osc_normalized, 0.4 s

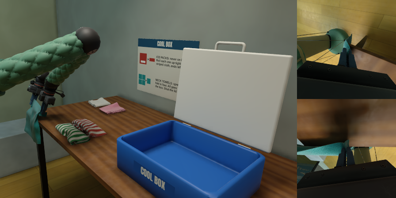R 515 14 53, -27 24 -93, -6 -97 -23, 4. L 548 239 53, -43 6 -90, 89 -13 -43, 4. Camera -76 -1317 525, 74 61 -27, 64 -77 3

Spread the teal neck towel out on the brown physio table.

[0.255, -0.031, -0.043, 0.000, 0.000, 0.000, 0.88, 0.254, -0.034, -0.042, -0.002, 0.015, -0.001, 0.89]
